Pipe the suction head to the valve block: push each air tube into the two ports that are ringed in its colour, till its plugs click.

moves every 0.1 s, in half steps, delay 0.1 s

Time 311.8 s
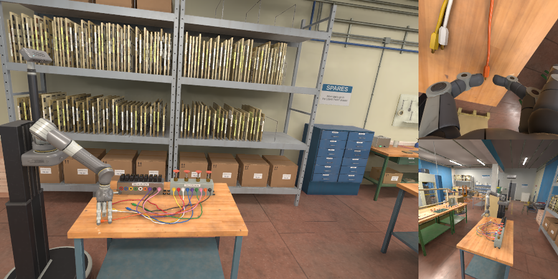C513 R355713581496600494543496410017t500479658i530624657m500519660r470624657e288575558

R508554502
R500534500500498498500
R500516500
hold
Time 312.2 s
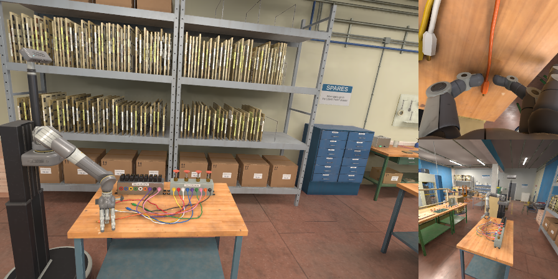C513 R357724582497600494546496412017t500479658i530624657m500519660r470624657e294585558

hold
Rt500505500m500496500
Rt500506500m500495500
Rm500495500
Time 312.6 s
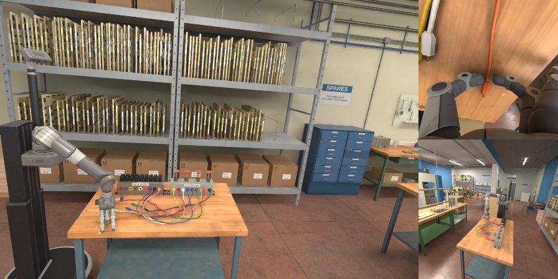C513 R357724582497600494546496412013t500481658i530624657m500517660r470624657e294586558

Rt500504500m500495500
Rt500504500m500495500
Rm500495500
R500502500t500504499m500495500
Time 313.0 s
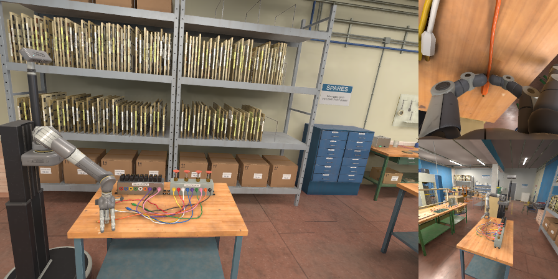C513 R356724581497600494546496412002t500486658i530624657m500511660r470624657e294586558

Rt500504499m500495500
Rt500505500m500495500
Rt500500499m500498499
Rt500506496i500497502m500489494r500497503
